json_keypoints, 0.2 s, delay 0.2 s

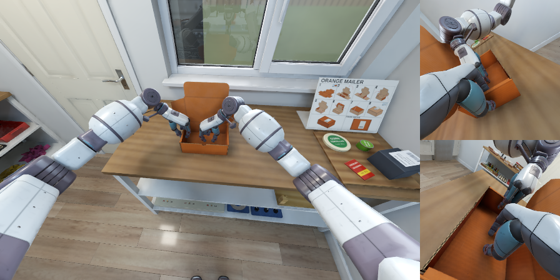R 712 7 24, 1 -1 -100, 7 100 -1, 14, tips 21 34 153, 23 82 154, 9 54 92. L 715 145 56, -1 -9 -100, 5 99 -10, 0, tips 22 -44 152, 24 -72 153, 9 -56 78. Base. Head 0 48. Camera 173 0 620, 67 0 -74, 0 -100 0
{"right": {"points": [711.1, 7.9, 144.2, 710.8, -9.9, 24.3, 713.3, 24.0, 24.0], "thumb": [21.3, 33.6, 153.2], "index": [23.0, 81.8, 154.3], "middle": [9.0, 54.0, 91.6]}, "left": {"points": [716.8, 156.4, 175.9, 715.5, 155.0, 55.5, 714.6, 135.1, 57.4], "thumb": [21.6, -43.9, 152.1], "index": [24.4, -71.8, 153.4], "middle": [9.0, -56.0, 78.4]}, "base": [0.0, 0.0, 0.000], "head": [0.000, 0.839]}

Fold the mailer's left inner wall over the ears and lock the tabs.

{"right": {"points": [706.6, 5.6, 126.5, 705.3, -13.0, 6.6, 707.9, 22.6, 6.3], "thumb": [21.3, 32.6, 153.2], "index": [22.9, 83.1, 154.9], "middle": [8.0, 54.0, 92.5]}, "left": {"points": [711.7, 155.3, 171.1, 710.1, 153.8, 50.7, 709.1, 133.9, 52.6], "thumb": [22.0, -46.7, 151.3], "index": [24.5, -69.3, 152.6], "middle": [8.8, -56.1, 79.4]}, "base": [-0.2, 0.0, 0.000]}
